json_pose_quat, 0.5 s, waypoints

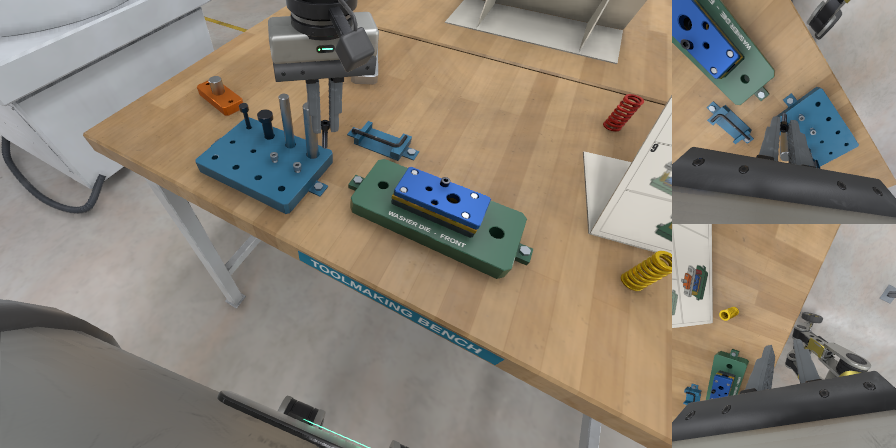R 280 -301 217, 1 0 -100, -91 -42 0, 27. L 446 164 132, 0 1 -100, -47 88 0, 12. Base. Head 20 54. Camera 108 25 406, 55 20 -81, 34 -94 0
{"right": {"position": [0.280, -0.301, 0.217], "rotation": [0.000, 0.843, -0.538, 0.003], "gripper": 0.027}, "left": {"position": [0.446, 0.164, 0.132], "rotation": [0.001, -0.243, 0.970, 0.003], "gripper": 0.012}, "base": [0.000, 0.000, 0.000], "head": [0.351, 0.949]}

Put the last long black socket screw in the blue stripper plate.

{"right": {"position": [0.280, -0.301, 0.216]}, "left": {"position": [0.430, 0.029, 0.147], "rotation": [0.000, -0.579, 0.815, 0.001], "gripper": 0.000}}
